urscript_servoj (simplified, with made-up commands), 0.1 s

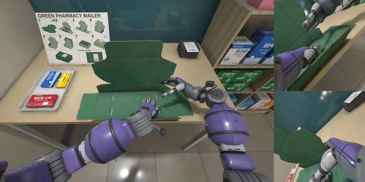R joints 36 15 -5 81 86 -62 18, 519 -66 104, -16 97 -16, 97 12 -22, 96, tips 15 -13 123, 20 108 123, 4 110 125, -11 109 122. L joints 35 16 -55 109 -10 -78 51, 405 -12 -15, 3 0 -100, -99 13 -3, 29, tips 56 -104 74, 27 -142 99, 2 -154 101, -18 -143 100. Torso joints 465. Base. Head 7 53. Camera 143 8 545, 60 7 -79, 12 -99 0
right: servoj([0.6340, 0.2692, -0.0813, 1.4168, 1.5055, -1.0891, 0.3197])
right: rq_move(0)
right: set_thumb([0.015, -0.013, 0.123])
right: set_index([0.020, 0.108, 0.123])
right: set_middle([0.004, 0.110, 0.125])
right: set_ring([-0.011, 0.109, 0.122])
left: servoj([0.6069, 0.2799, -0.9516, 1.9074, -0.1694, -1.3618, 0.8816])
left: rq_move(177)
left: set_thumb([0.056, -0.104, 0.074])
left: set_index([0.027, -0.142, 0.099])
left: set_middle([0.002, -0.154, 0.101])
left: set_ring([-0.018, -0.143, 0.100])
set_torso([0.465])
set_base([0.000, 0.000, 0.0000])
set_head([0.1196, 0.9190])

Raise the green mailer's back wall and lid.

right: servoj([0.6641, 0.2810, -0.0796, 1.3296, 1.6193, -1.2185, 0.0105])
right: rq_move(13)
right: set_index([0.026, 0.097, 0.126])
right: set_middle([0.004, 0.107, 0.126])
right: set_ring([-0.011, 0.108, 0.122])
left: servoj([0.6367, 0.2639, -0.9423, 1.8457, -0.0402, -1.3919, 0.8196])
left: rq_move(220)
left: set_index([0.028, -0.134, 0.106])
left: set_middle([0.013, -0.127, 0.123])
left: set_ring([-0.015, -0.140, 0.103])
set_base([0.000, 0.000, 0.0005])
